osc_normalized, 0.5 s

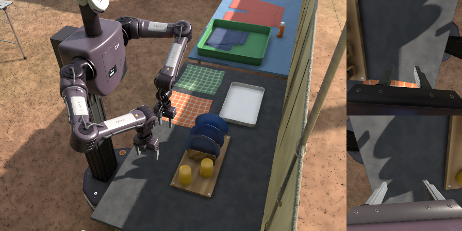R 366 -200 91, 0 1 -100, 100 0 0, 84. L 365 27 92, 0 0 -100, -100 0 0, 48. Base. Camera 863 -1030 1267, -28 67 -69, 93 37 -2

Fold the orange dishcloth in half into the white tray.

[0.000, 0.003, 0.001, 0.000, 0.000, 0.000, -0.53, 0.000, 0.003, 0.000, 0.000, 0.000, 0.000, 0.14, 0.039, 0.793, -0.003]
